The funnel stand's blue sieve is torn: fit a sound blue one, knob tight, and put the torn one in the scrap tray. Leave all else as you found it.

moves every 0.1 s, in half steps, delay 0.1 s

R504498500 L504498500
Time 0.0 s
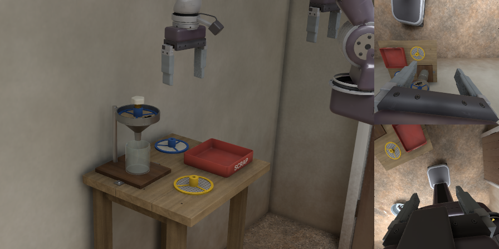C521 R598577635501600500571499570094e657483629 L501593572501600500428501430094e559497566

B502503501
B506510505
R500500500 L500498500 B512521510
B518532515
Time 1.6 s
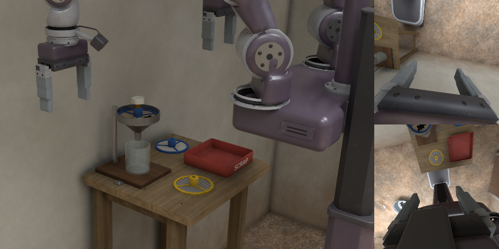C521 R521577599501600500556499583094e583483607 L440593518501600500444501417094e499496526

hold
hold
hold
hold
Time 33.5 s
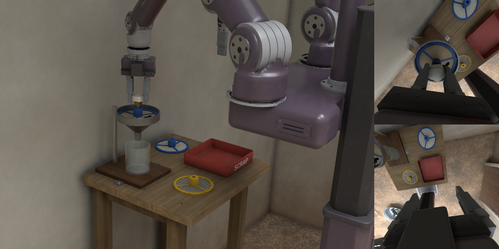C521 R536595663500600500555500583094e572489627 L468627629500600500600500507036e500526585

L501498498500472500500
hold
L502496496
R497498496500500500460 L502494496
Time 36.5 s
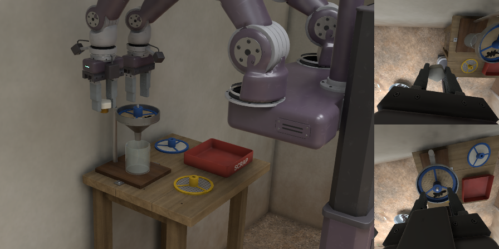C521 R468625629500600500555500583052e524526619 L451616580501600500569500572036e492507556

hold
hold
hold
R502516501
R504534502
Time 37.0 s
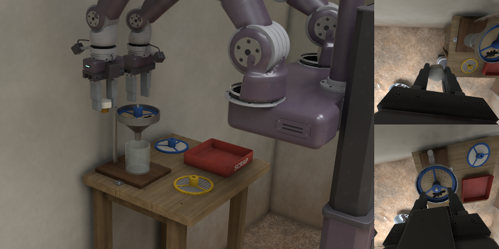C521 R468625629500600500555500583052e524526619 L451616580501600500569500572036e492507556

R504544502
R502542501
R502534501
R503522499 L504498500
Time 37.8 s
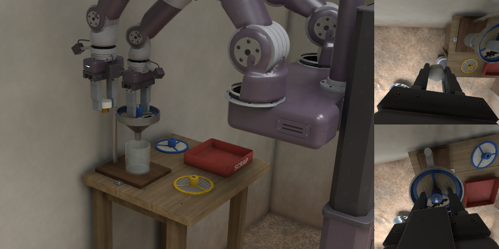C521 R468637630500600500555500583052e521534620 L451616580501600500569500572036e492507556

R502498501500500500460
R504498500500500500460
R504498500500500500473
R503494499
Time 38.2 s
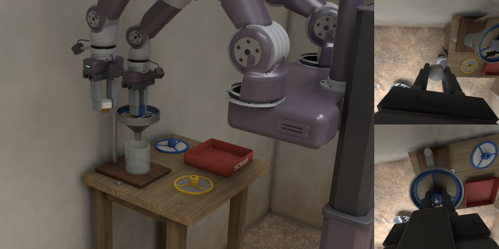C521 R468637630500600500555500583027e521534620 L451616580501600500569500572036e492507556

R503474499
R504452500
R504434500
R512432504500500500500
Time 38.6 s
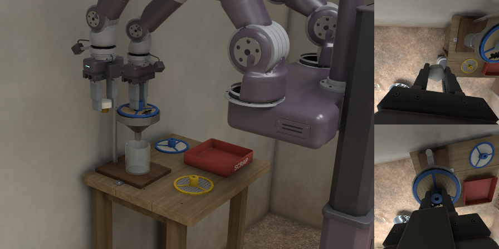C521 R468630630500600500555500583027e522530619 L451616580501600500569500572036e492507556

R537440515
R569456527
R592478536
R602496542
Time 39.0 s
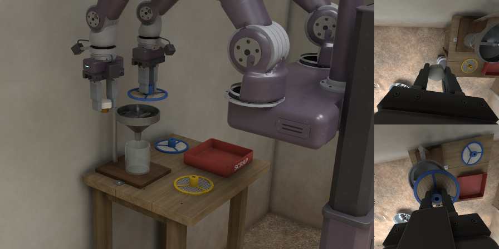C521 R477620633499600500555500583027e529519621 L451616580501600500569500572036e492507556

R606506544
R606508544
R604512543
R604518543
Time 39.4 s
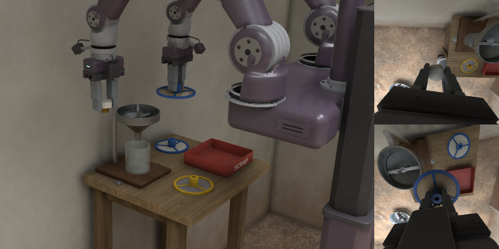C521 R498621642499600500555501583027e539510626 L451616580501600500569500572036e492507556

R599536540
R592552536
R580570533
R568582529
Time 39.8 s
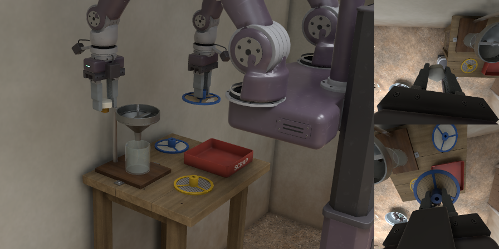C521 R517629650500600499555501583027e546509633 L451616580501600500569500572036e492507556

R563590526
R558594523e483568554 Le499504502
R551596520
R539596516
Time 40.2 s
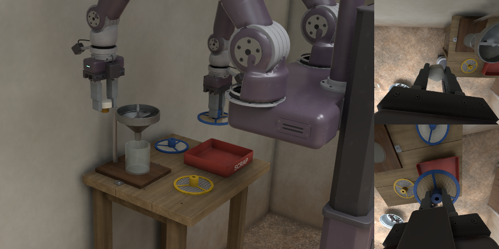C521 R529648656500600499555501583027e544520643 L451616580501600500569500572036e492507556

R525588508
R514574503
R508552502502500501500
R504532500
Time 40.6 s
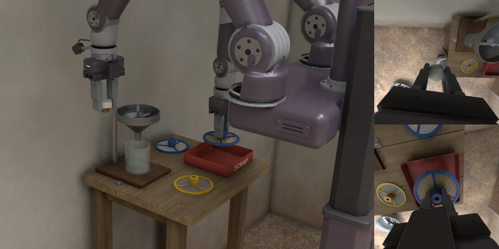C521 R533665658500600499555500583027e541536651 L451616581501600500569500572036e492507556

R503514499
hold
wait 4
R499500497
hold
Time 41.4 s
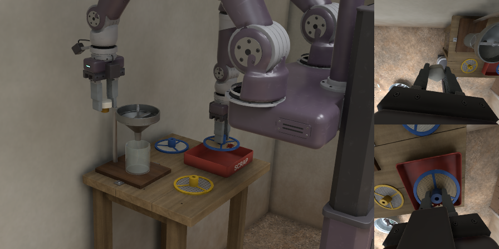C521 R534668658500600500555500583027e540540652 L451616580501600500569500572036e492508556

hold
hold
R503514499
R502532501
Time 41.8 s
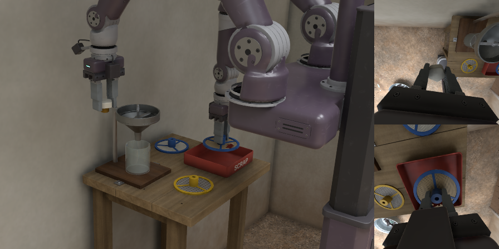C521 R533668657500600500555500583027e540540651 L451616580501600500569500572036e492508556

R502546501e500550500 Le499502502
R500550500e504554497 Le498502504
R501544498
R501534498
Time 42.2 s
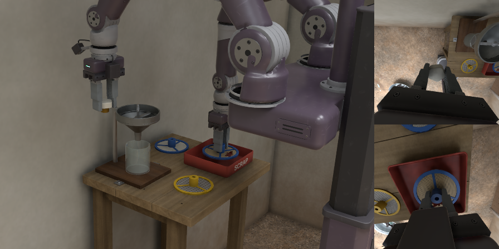C521 R533677658500600500555500583027e540549652 L451616580501600500569500572036e492508556

R503524499
R503518499
hold
hold
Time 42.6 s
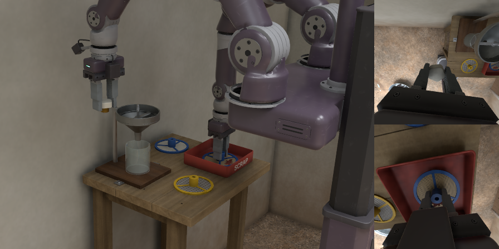C521 R534683658500600500555500583027e540555652 L451616580501600500569500572036e492507556

hold
R501504498500500500525
hold
hold
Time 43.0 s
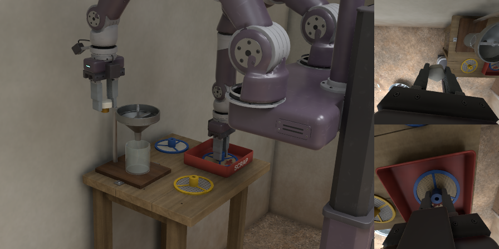C521 R534683658500600500555500583032e540555652 L451616580501600500569500572036e492507556

hold
R503494499
R503478499
R501458498
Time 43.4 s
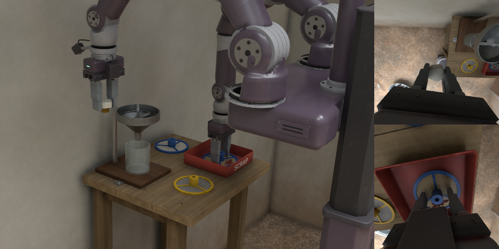C521 R533683658500600500555500583052e540556652 L451616580501600500569500572036e492507556

R498436499
R493426505
R468430522
R443444540
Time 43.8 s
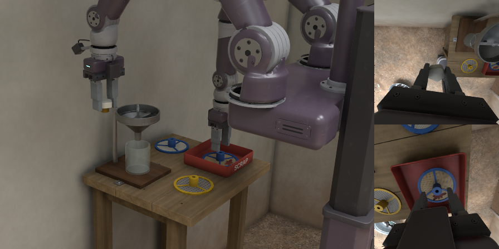C521 R533672658500600500555500583052e541545651 L451616580501600500569500572036e492507556

R423466552
R414486557
R410494559
R412496560
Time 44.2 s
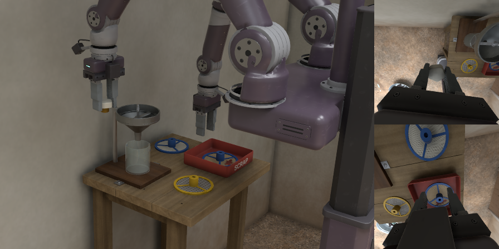C521 R518664668501600500555500583052e538542651 L451616580500600500569500572036e492507556

R416498558
R419504555
R437520544
R457534530
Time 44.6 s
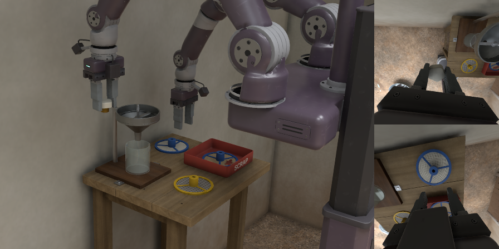C521 R500665680501600499555500583052e533552653 L451616580500600500569500572036e492507556

R479536514
R493526505
R500514500
hold
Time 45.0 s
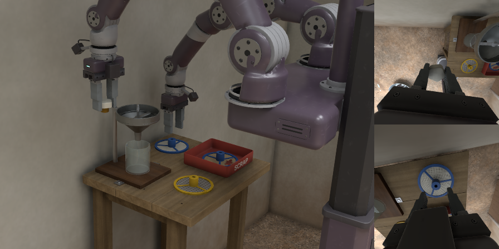C521 R494671684501600499555500583052e532563654 L451616581501600500569500572036e492507556

hold
hold
R497516501
R492534503
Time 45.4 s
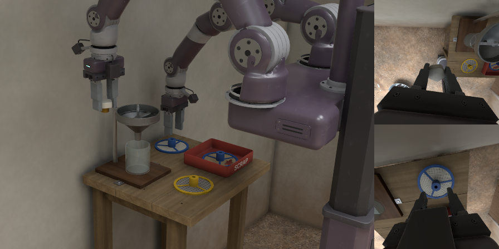C521 R494672684500600500555500583052e532564654 L451616580501600500569500572036e492507556

R495546502
R497546501
R501538498
R503526499
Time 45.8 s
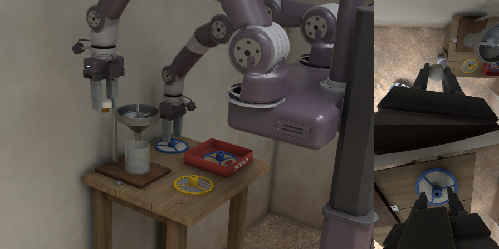C521 R492681685501600500555500583052e532575654 L451616580501600500569500572036e492507556

R503512499
hold
hold
hold
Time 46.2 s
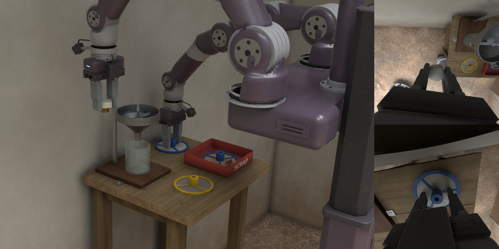C521 R492685685500600500555500583052e533579653 L451616580501600500569500572036e492507556

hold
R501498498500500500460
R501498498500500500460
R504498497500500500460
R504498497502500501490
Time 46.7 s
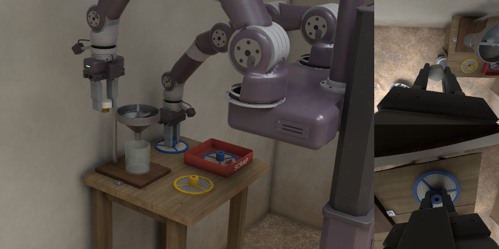C521 R492685685500600500555500583027e533580653 L451616580501600500569500572036e492507556

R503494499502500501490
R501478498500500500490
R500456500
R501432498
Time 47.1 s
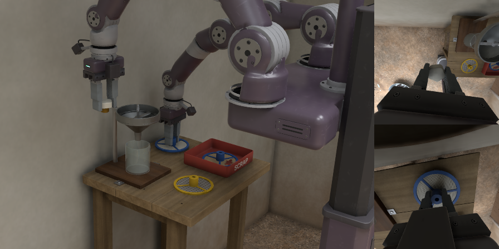C521 R492682685500600500555500583027e532577653 L451616580501600500569500572036e492507556

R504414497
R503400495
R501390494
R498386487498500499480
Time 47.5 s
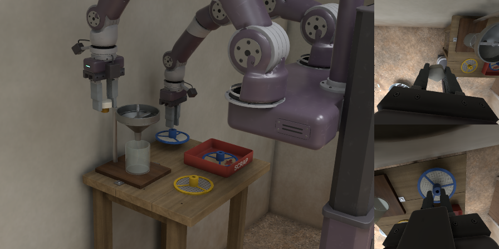C521 R492664685500600501555500583017e532560654 L451616580501600500569500572036e492507556

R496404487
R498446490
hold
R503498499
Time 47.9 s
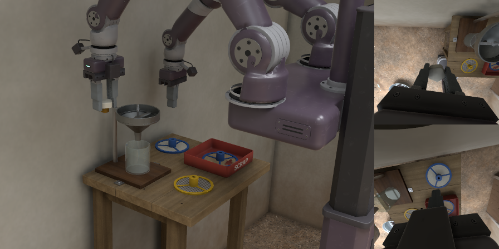C521 R491649683500600500555500583000e533544652 L451616580501600500569500572036e492507556

hold
hold
R504518500500500500540
R505542503500500500540
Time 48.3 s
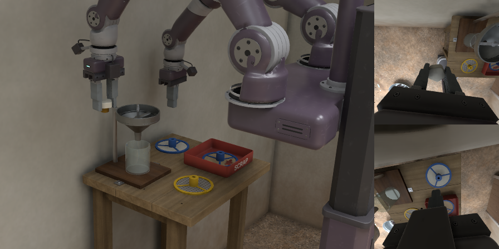C521 R491649683500600500555500583000e533544652 L451616580501600500569500572036e492507556

R508570506500500500540
R507588508
R507600508502500501500
R504598505
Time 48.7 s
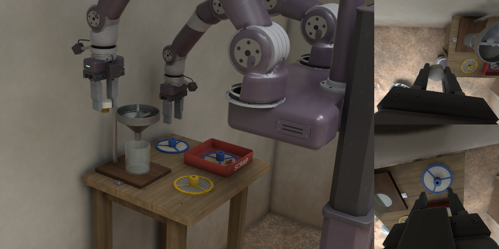C521 R493665684501600499555500583052e532555654 L451616580501600500569500572036e492507556

R504584500
R503566499
R501546498
R501530498
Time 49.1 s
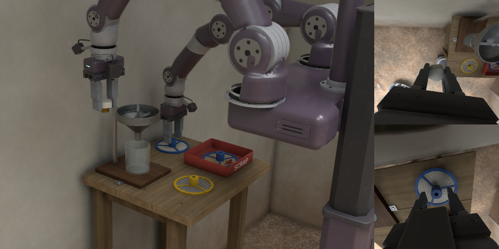C521 R493682685501600500555500583052e532573654 L451616580501600500569500572036e492507556

R500514500
hold
hold
hold
R503496499500500500460
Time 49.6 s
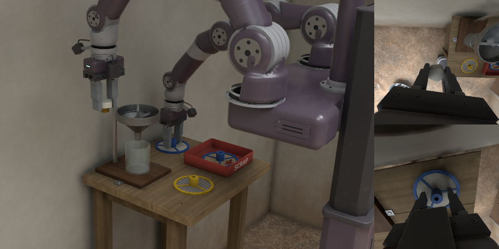C521 R493685685500600500555500583052e533578653 L451616580501600500569500572036e492507556

R503498499500500500460
R501498498500500500462
hold
R501488498
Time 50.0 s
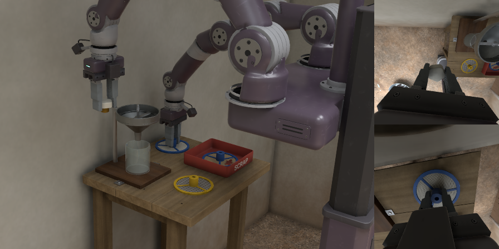C521 R493684685500600500555500583027e533578654 L451616580501600500569500572036e492507556

R503468499
R503442499
R504422497
R502406496
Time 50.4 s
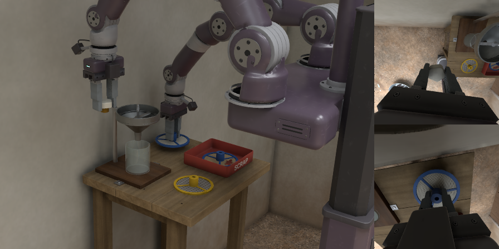C521 R493677685500600500555500583027e532571654 L451616581501600500569500572036e492507556

R501394494
R498388490
R497386485
R493388478
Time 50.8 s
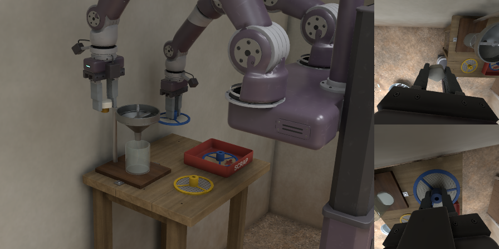C521 R493656684500600501555500583027e532551653 L451616580501600500569500572036e492507556

R492388473
R488390467
R485394460
R479406446
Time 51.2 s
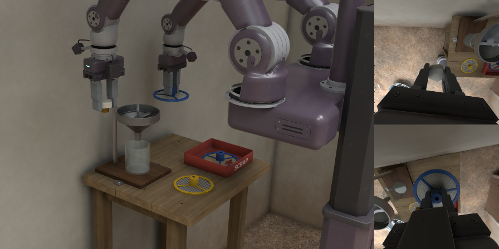C521 R490633678500600501555500583027e534533648 L451616580501600500569500572036e492507556

R470422428
R462444413
R458468404
R453484399
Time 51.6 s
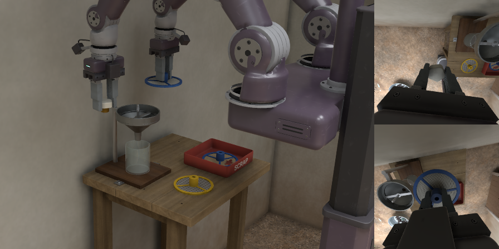C521 R483619663500600501555499583027e534521638 L451616580501600500569500572036e492507556

R453492396
R454494397
R456496398
R463508411
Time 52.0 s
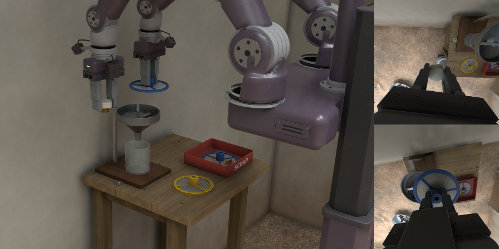C521 R474618642501600501555499583027e530521627 L451616580501600500569500572036e492507556

R471524431
R482534457
R492530480
R498520495
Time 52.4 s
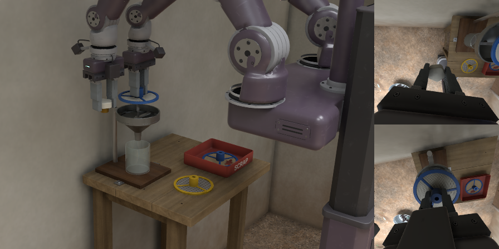C521 R468623629501600501555499583027e525525619 L451616580501600500569500572036e492507556

R502508501499500502500
hold
hold
hold
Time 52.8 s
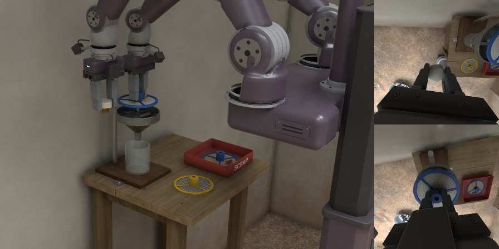C521 R468625629500600500555500583027e524527619 L451616580501600500569500572036e492507556

R503498499
hold
R504498500
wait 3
R504508500
R504516500
R503520499
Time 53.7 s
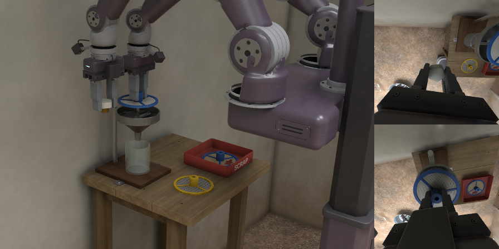C521 R468626629500600500555500583027e524527619 L451616580501600500569500572036e492507556

R503516499
R503510499
hold
hold
